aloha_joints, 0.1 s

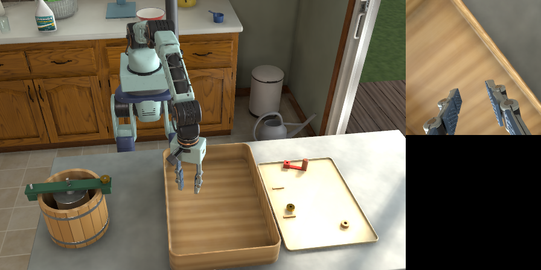R joints -12 62 -5 49 5 70 33, 692 116 165, 0 0 -100, -43 -90 0, 42. Torso joints 439. Base. Camera 1631 25 1092, -78 11 -61, 14 99 0
[-0.212, 1.074, -0.091, 0.855, 0.081, 1.215, 0.583, 0.30, 0.439, 0.000, 0.000, 0.000]

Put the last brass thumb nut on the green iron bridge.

[-0.228, 1.121, -0.034, 0.799, 0.028, 1.221, 0.336, 0.30, 0.439, 0.000, 0.000, 0.000]
